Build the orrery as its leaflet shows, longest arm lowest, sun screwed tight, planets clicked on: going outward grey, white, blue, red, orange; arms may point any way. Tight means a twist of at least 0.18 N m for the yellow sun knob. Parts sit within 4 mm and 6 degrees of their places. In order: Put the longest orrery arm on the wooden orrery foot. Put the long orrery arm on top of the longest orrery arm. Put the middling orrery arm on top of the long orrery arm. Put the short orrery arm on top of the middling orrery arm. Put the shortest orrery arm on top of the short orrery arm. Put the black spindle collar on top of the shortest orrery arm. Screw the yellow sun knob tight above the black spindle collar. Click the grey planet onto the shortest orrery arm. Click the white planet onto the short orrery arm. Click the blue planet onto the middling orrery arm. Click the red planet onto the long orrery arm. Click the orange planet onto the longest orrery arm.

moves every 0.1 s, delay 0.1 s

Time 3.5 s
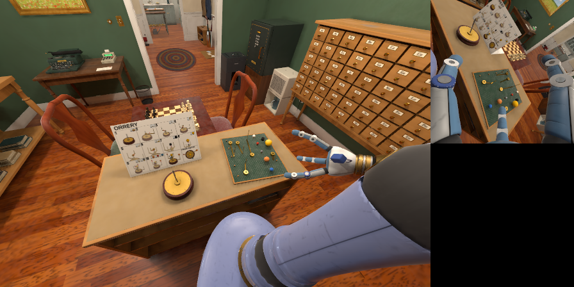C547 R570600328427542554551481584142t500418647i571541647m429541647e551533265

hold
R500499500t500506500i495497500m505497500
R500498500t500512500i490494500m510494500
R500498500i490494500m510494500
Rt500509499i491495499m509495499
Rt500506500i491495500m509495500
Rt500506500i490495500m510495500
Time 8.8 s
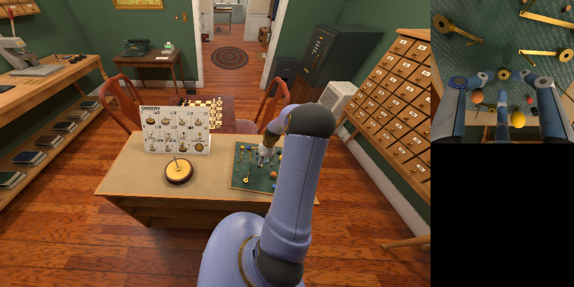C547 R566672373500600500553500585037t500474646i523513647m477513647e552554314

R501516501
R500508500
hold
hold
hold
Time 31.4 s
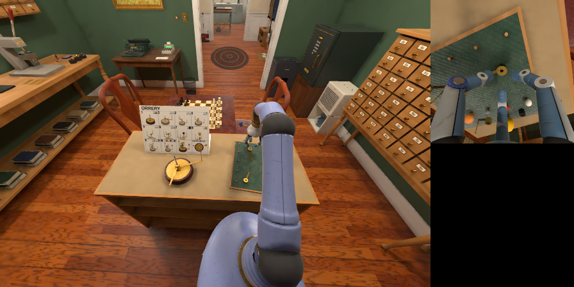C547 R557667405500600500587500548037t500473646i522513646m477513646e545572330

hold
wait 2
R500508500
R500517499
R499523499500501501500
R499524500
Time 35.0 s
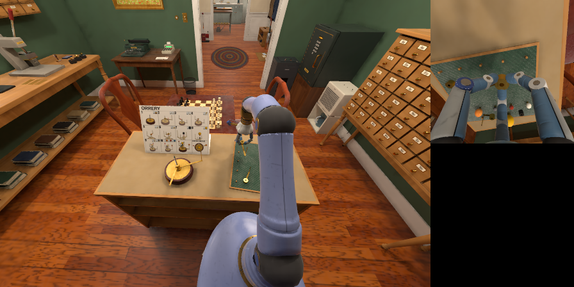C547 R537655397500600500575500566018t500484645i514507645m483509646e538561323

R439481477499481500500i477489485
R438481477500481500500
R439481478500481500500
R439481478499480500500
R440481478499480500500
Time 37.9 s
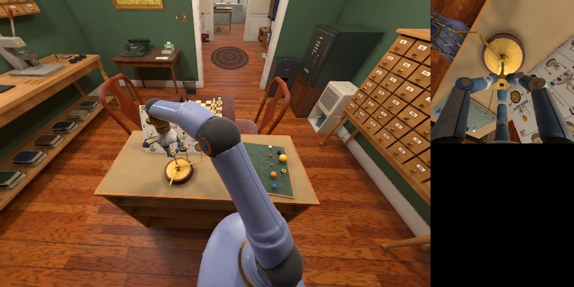C547 R447641364503600498486502599018t500484645i513508645m483509646e502560309

R500512500
R500511500
R500512500
R500518500
R500524500
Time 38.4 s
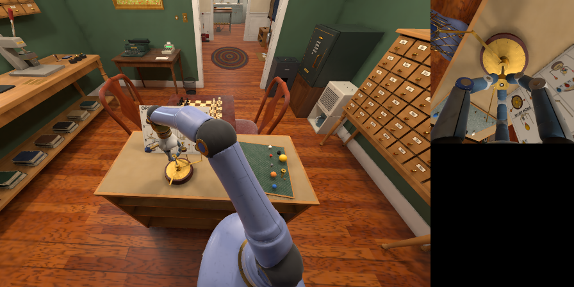C547 R447648364505600498486503599018t500484645i513508645m483509646e501562310

R500528500
R500527500
R500521500
R501515500
R501507500
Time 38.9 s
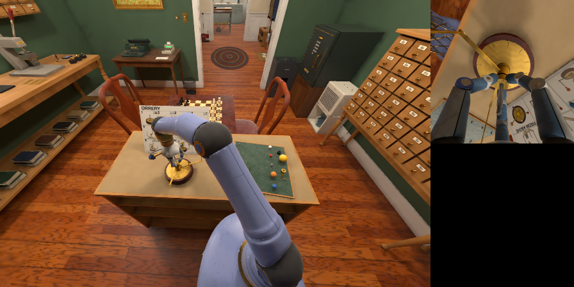C547 R447661364505600498486503599018t500484645i513508645m483509646e499566313

R500502500
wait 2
R500500500t500510496i489494495m514492493
R500499500t500501500i499500500m501500500
Rt500499500i501500500m499500500
R500497500t500499500i501501500m499501500
R500489500t500498499i501501499m499501499
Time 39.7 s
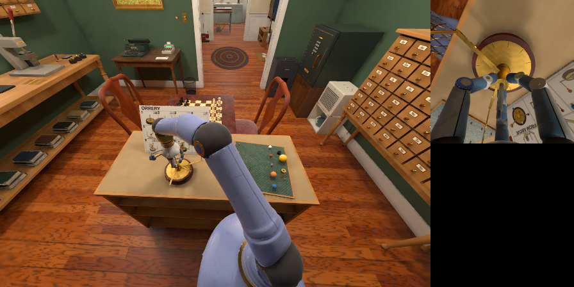C547 R447662364504600498486503599021t500482646i515509646m482510646e498567313

R501477500t500498499i502501499m499501499
R501461500t500493500i506503500m495503500
R503449500501501500500i507503501m496502501
R509451501504502500500m497502501
R517461501507503499500i503502501
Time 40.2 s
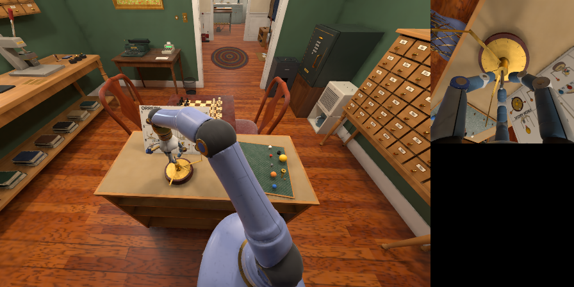C547 R447647364504600499487502599032t500476646i519511645m478512646e501561310

R528481502512505498500
R539498502517507498500
R549510503523509498500
R557514504526510498500i501500500
R560516504527510499500
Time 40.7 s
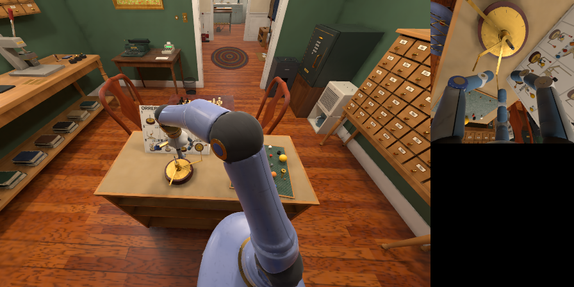C547 R464639366507597524497476597036t500474646i522513646m477513646e510546296

R559517503527509501500
R553516500522508501500
R548515497515508501500
R544514494506508501500
R542513490497508502500
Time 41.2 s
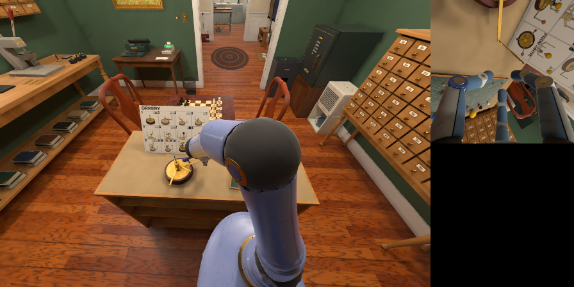C547 R493646369513580559512440579036t500474646i523513646m477513646e515539281

R546512485489509505500
R550513481483510508500
R554514478478510510500
R555515476476510511500
R551514477476510511500
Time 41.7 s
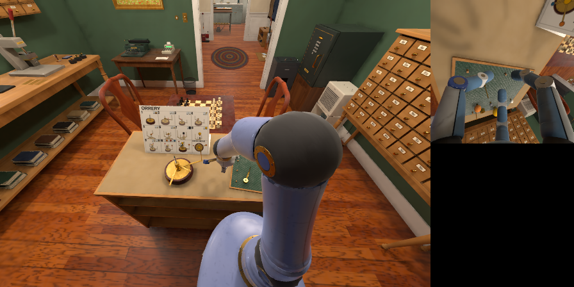C547 R518654360512591539531459586037t500474646i523513646m477513646e527537282

R545513479478510510500
R536514483481508508500
R527515488486506505500
R517518493491503503500
R508520496e508508520
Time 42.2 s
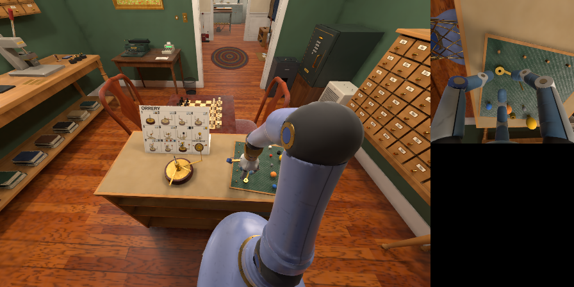C547 R540662348501600504548496588037t500474646i523513646m477513646e538539290

R503514498498500500500
hold
hold
hold
hold
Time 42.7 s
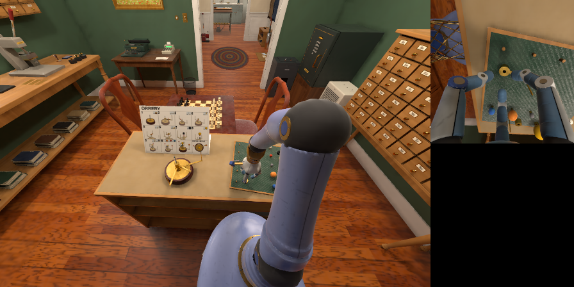C547 R542668347500600500549500587037t500474646i523513646m477513646e540541296

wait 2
R500507502
R500515504
R499522504
R499524502501501500500
R500520501
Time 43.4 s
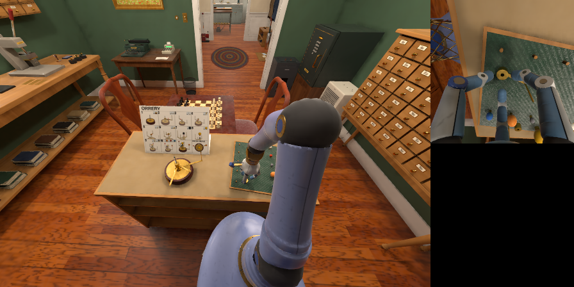C547 R542673348500600499549501587037t500474646i523513646m477513646e540544301

R500515500
R500508500
hold
hold
Rt500502500i498499500m502499500
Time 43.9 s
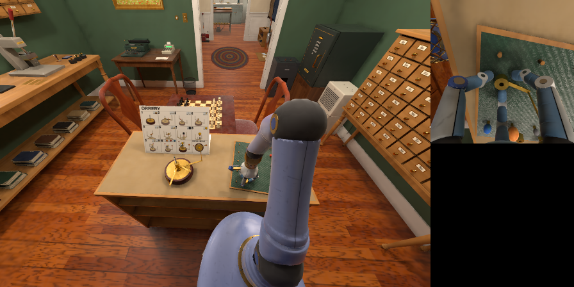C547 R542680349500600500549500587037t500474646i523513646m477513646e540547306

Rt500504500i496498500m504498500
hold
Rt500504500i496498500m504498500
Rt500504500i496498500m504498500
Rt500504500i496498500m504498500
Rt500504500i496498500m504498500
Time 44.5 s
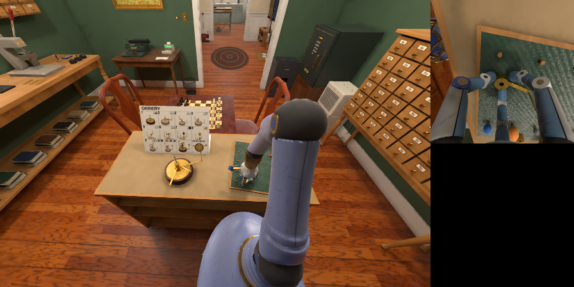C547 R542680349500600500549500587026t500479646i518510646m481510647e540547306

Rt500499500i496498500m500500499
Ri496498500m499500499
Rt500504498i496498498m506496497
Rt500513495i487492492m516491492
Rt500514495i486492492m518490492
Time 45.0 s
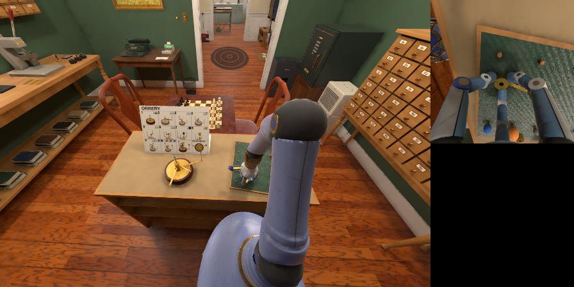C547 R542680349500600500549500587022t500480646i514508647m482510646e540547306

R500498500t500514494i484491490m519489490
R500490500t500514493i482491489m519488489
R499480500
R494466500
R487456502t500515493i481491489m521487488
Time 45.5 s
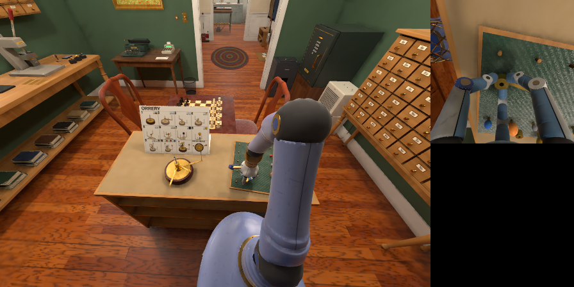C547 R541676349500600501549500587018t500483646i514507646m484510646e540545303

R472456505t500516492i479490487m523485486
R458462508499499500500t500518490i476489484m525484483
R448470510t500519490i475488484m526483482
R444476510
R443479510
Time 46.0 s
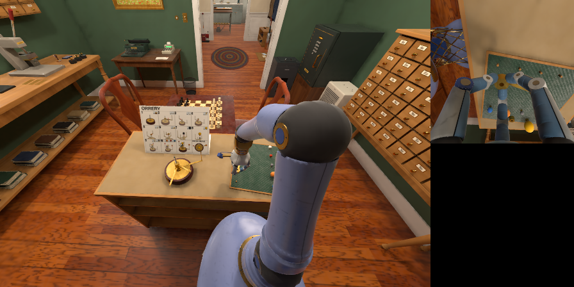C547 R525656352500600500549500587018t500483646i513507645m484510646e534539291

R441480510
R442480511
R442480510500499500500
R442480510
R441480510i476490484
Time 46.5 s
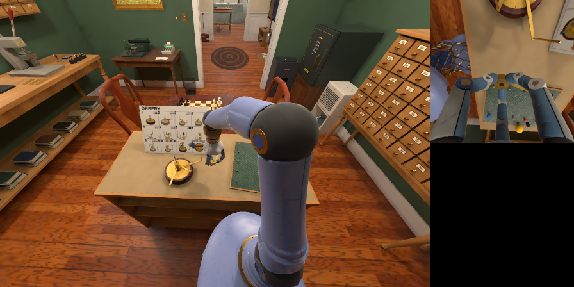C547 R494645357500600500548500588018t500483646i513507645m484510646e525541293

R442480511
R443480511
R443480510500499501500
R445481510
R453487508
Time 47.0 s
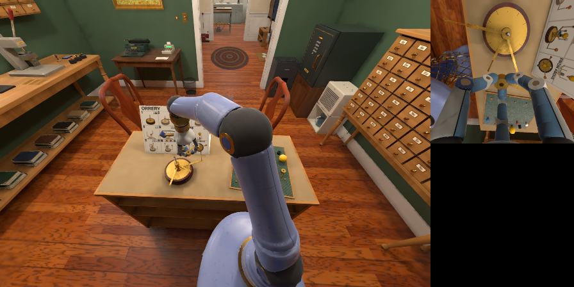C547 R464634362500600500548500588018t500483646i513507645m484509646e512548301

R464496506
R478506504
R490513503i476490485m527484481
R497510501
hold
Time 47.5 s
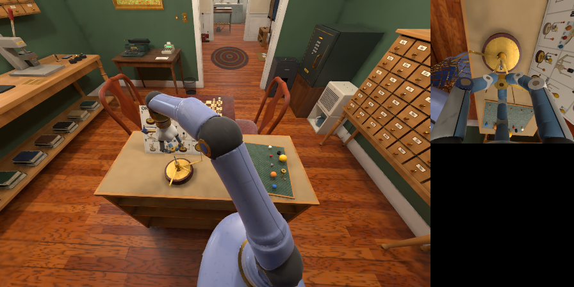C547 R447634365500600500547500588018t500483646i513507645m484510646e502557306

hold
hold
hold
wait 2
R500508499500500498500
R499517498500500497500
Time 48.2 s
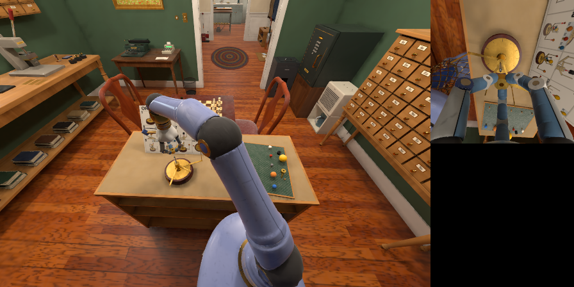C547 R447635365500600500547500588018t500483646i513507645m484510646e502557306

R499520499500500497500i476491486
R499518499500500498500
R500515499
R500512500
R500512500
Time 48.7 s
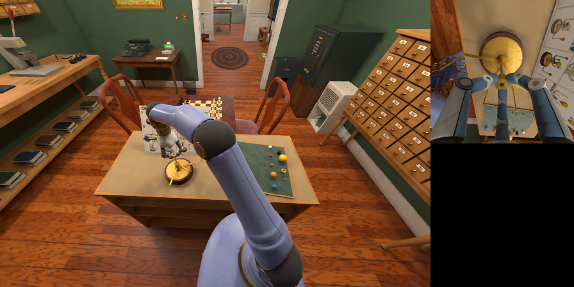C547 R447644364504600500547499588018t500483646i513508646m484510646e499560308

R500516500
R501523501m528483480
R501526501
R501523501
R501517501
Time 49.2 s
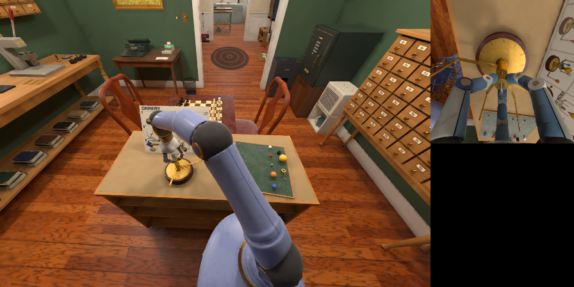C547 R447654365504600500547499588018t500483646i513508646m484509646e498563310

R501508501
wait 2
R501500501t500515493i482493490m522487486
R501499501t500505498i493498497m508495496
Rt500499500i501500500m499500500
R501497501t500499500i501501500m499501500
R501489501t500499500i501501500m499501500
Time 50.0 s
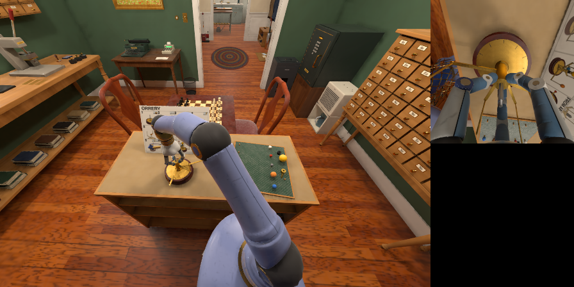C547 R447658365504600500547499588020t500482646i514508646m483510647e497564310

R501477501t500499500i501502500m499501500
R503462500t500495499i506504500m496503500
R506453499501501499500t500494500i507504500m495503500
R516458499504504498500m496502500
R528471499508506497500i504502501
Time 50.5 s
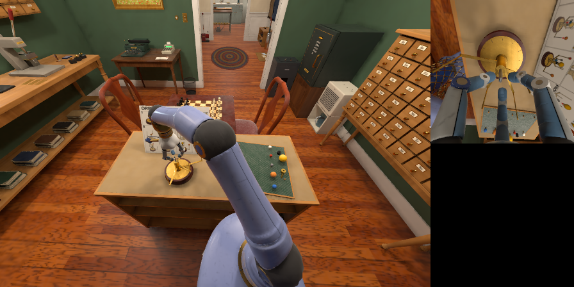C547 R448644365504600501548498588030t500476646i519511646m479512647e500559307

R543489499512509497500
R554502498515511496500
R562510497517513496500t500499500
R564512497519513497500
R566512497520513498500
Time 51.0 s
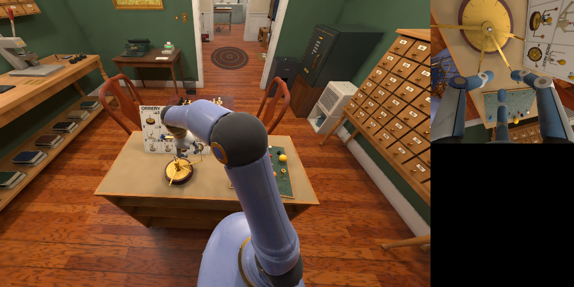C547 R471639365511597521561477575036t500474646i522513647m477513647e511545292

R567512497520513498500
R566513498519513499500
R565513498518512499500
R564513497514512499500
R564513498509513500500
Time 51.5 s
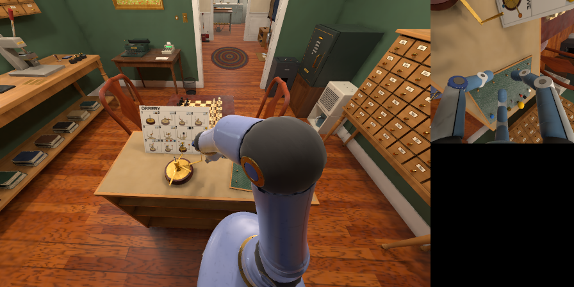C547 R506644365520584550575454547037t500473646i523513647m477513647e521537279

R564512500503514501500
R564511500497514503500
R564511500492513508500
R564510501490512511500
R563509502489512513500
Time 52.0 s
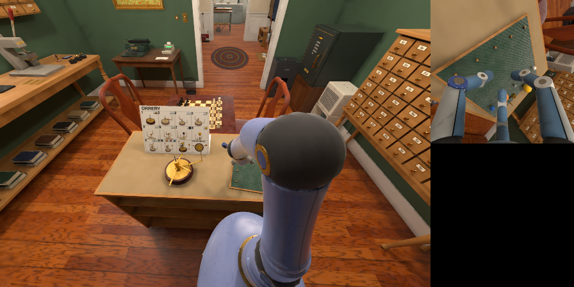C547 R537650364528584548585456528037t500473646i523513647m477513647e527536281

R563508502488512513500e535506523
R565509502488513514500
R566510502487513513500
R565510502487513512500
R561510502487513511500
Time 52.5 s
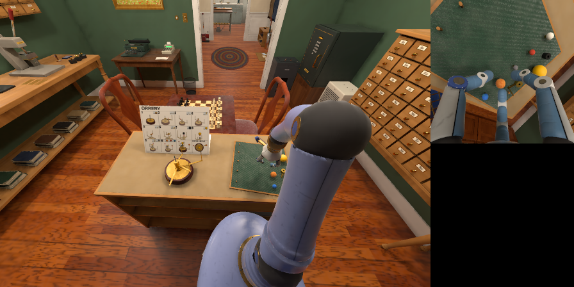C547 R574656364513597521598484512037t500473646i523513647m477513647e545540294

R552511501489511509500
R542513501491509507500
R526516500494505503500
R513519500497503501500
R504515500
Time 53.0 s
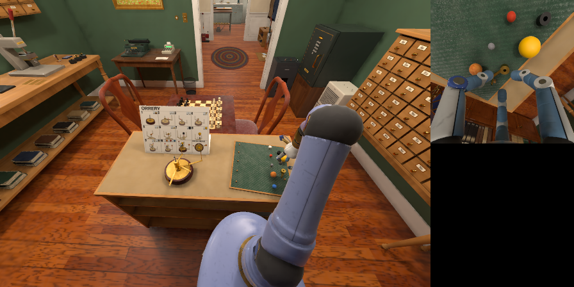C547 R597663364500600501600500496037t500473646i523513647m477513647e560552309

hold
hold
hold
hold
hold
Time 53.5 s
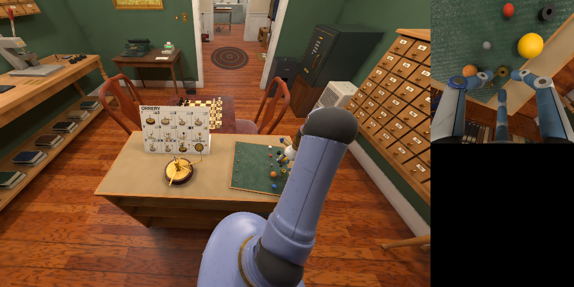C547 R599667364500600500600500495037t500473646i523513647m477513647e562554311

hold
R501508500
R501516500
R501523499
R501524499499501500500
R501521499
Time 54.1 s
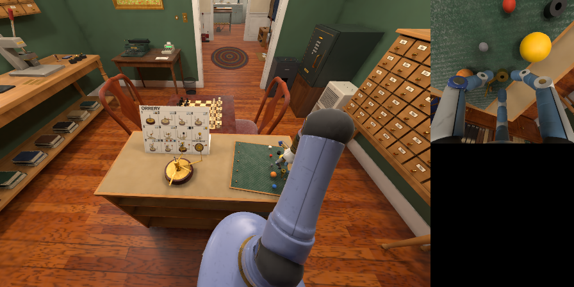C547 R599674364500600500600500495037t500473646i523513647m477513647e563557313

R501515500500500500500
R500508499
hold
hold
hold
hold
